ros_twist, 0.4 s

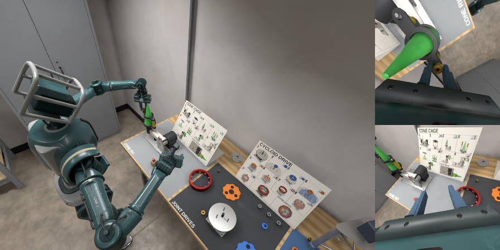R 435 -353 299, 67 46 -58, 56 -83 0, 53. L 551 161 240, -2 1 -100, -67 74 2, 25. Base. Camera 34 -837 1088, 52 53 -67, 75 -66 5

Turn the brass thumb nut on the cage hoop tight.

right_twist: {linear: {x: 0.000, y: 0.000, z: 0.000}, angular: {x: 0.00, y: 0.00, z: 0.00}}
right_gripper: {position: 0.053}
left_twist: {linear: {x: 0.001, y: 0.000, z: 0.000}, angular: {x: 0.02, y: -0.01, z: 0.76}}
left_gripper: {position: 0.039}
cmd_vel: {linear: {x: 0.000, y: 0.000}, angular: {z: 0.000}}
